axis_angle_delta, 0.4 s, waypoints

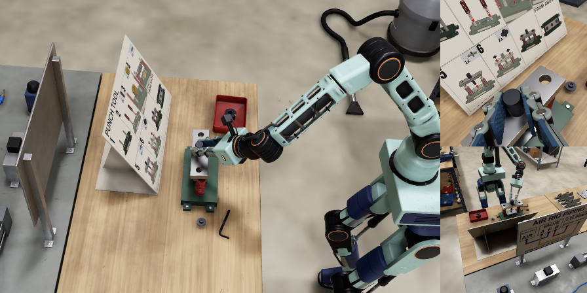R 685 1 1068, 57 -49 -66, -58 -81 9, 24. Base. Camera 739 1086 2410, -6 -63 -77, -100 0 8

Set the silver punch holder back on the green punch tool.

position: -0.4 -0.2 -0.8; rotation: 0.59 0.81 -0.01 3.5; gripper: 0.0
